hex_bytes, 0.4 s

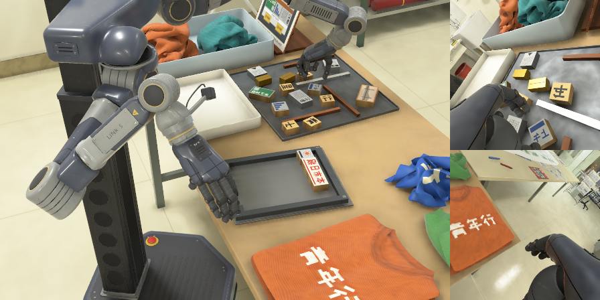R -54 797 911, 0 100 0, 72 0 -69, 96, tips 15 -12 123, 21 106 124, 4 106 125, -13 107 122, -28 104 102. L 256 989 1723, 0 100 0, 95 0 -30, 48, tips 15 -15 124, 24 -78 125, 6 -78 125, -10 -40 66, -22 -39 60. Base. Camera 1063, -2 60 80, 100 4 0

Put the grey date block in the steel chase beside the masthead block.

8008008008008008000008008008008008008008008008008008008008008008007ED80D93E80080080070580982A7FF8007DF8008007D97FF800800800800800800800800800
